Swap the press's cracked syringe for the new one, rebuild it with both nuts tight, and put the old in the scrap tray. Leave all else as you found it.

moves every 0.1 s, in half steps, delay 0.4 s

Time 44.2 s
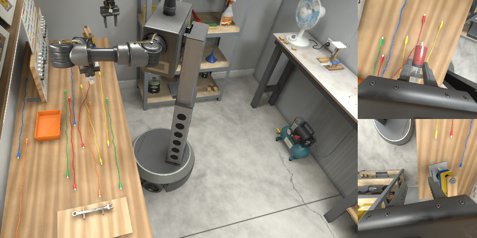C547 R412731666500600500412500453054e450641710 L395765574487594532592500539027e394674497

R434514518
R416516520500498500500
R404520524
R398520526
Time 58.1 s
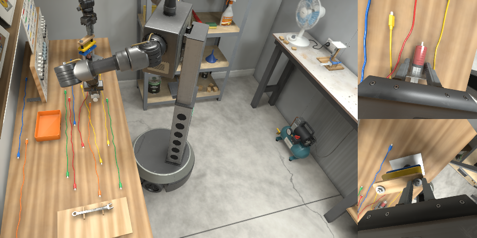C547 R377748666500600500538500592024e430660691 L399796571491594533597500525040e397699495

hold
hold
hold
hold
R500500500500500500495
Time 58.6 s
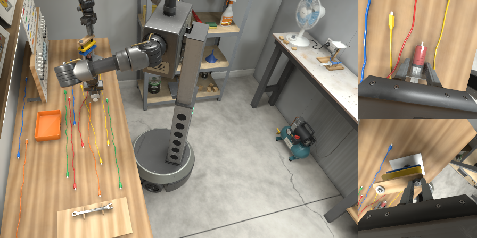C547 R377748666500600500538500592013e430660691 L399796571491594533597500525040e397699495

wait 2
R500500500500472500500
R500500500500440500500
R500500500500406500500e501478492
R500500500500388500500
R500500500500378500500
R500500500502378500500
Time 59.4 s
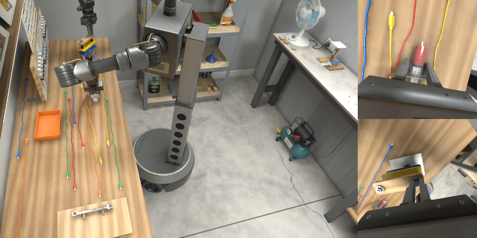C547 R377748666500600500526500596012e430659691 L399796571491594533597500525040e397699495

R500500500502378500500e499492492
R500500502502376500500
R500500502500378500500e500502502
R500500502500376500500
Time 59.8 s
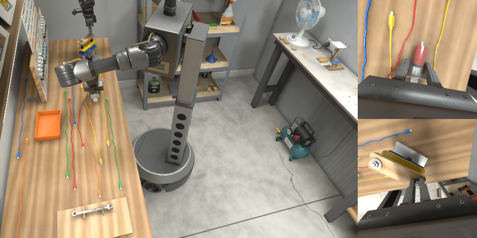C547 R377748666500600499460501592012e430655689 L399796570491594533597500525040e397699495

R500500500502376500500e500500500
R500500500502378500500e500504502
R500500500500378500500e500504502
R500500500500376500500e500498498
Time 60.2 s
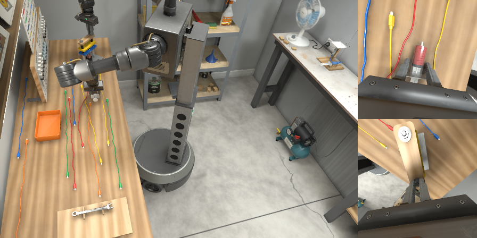C547 R377748666500600500401500517012e430654688 L399796570491594533597500525040e397699495

R500500500500376500500e500500500
R500500500500378500500e500498500
R500500500500376500500e500498500
R500500500500378500500e500502502
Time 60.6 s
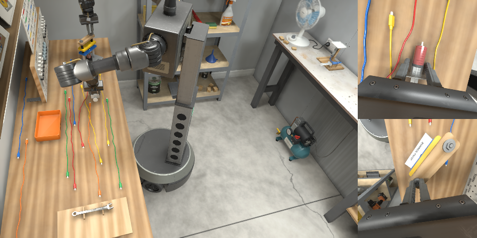C547 R377748666500600500424500435012e430654688 L399797571491594533597500525040e397699495

R500500500502376500500
R500500500502378500500e500498498
R500500500500378500500e500504504
R500500500500376500500e500504504
